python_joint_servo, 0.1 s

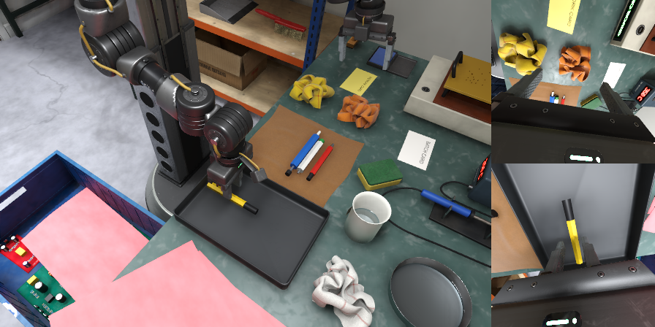R joints -8 0 4 94 -4 -86 -1, 352 -273 53, 0 0 -100, 4 -100 0, 32. L joints 5 6 -22 104 24 -98 -91, 453 200 174, 17 0 -98, 98 0 17, 110. Torso joints 946. Base. Camera 637 -634 741, -35 51 -79, 83 56 0
right.servo_j([-0.148, -0.006, 0.062, 1.648, -0.073, -1.496, -0.026])
right.gripper.move(0.032)
left.servo_j([0.083, 0.103, -0.386, 1.822, 0.424, -1.712, -1.595])
left.gripper.move(0.110)
torso.move(0.946)
base.move(0.000, 0.000, 0.000)

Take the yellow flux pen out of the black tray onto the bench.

right.servo_j([-0.146, 0.006, 0.041, 1.623, -0.051, -1.478, 0.004])
left.servo_j([0.083, 0.103, -0.385, 1.822, 0.424, -1.712, -1.596])
